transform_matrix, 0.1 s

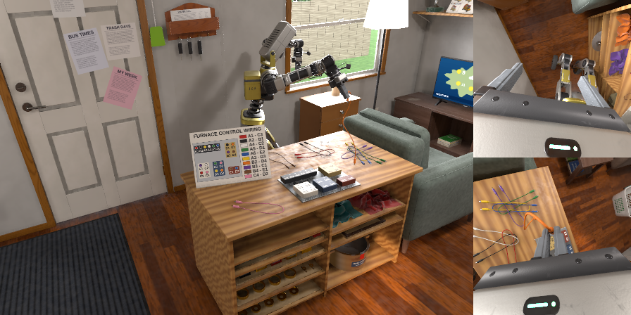R 427 -560 411, 48 -25 -84, 26 -87 41, 10. L 283 288 349, 0 0 -100, 0 -100 0, 110. Base. Camera -98 -2383 990, -4 89 -45, 100 2 -5
right matrix: 0.835 0.260 0.484 0.427 0.417 -0.874 -0.250 -0.560 0.358 0.411 -0.838 0.411; gripper: 0.010
left matrix: 1.000 0.000 0.000 0.283 0.000 -1.000 -0.001 0.288 0.000 0.001 -1.000 0.349; gripper: 0.110
base: 0.000 0.000 0.000

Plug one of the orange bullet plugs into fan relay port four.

right matrix: 0.852 0.166 0.497 0.417 0.320 -0.916 -0.242 -0.580 0.415 0.365 -0.833 0.365; gripper: 0.000
left matrix: 1.000 0.000 0.000 0.283 0.000 -1.000 0.000 0.288 0.000 0.000 -1.000 0.349
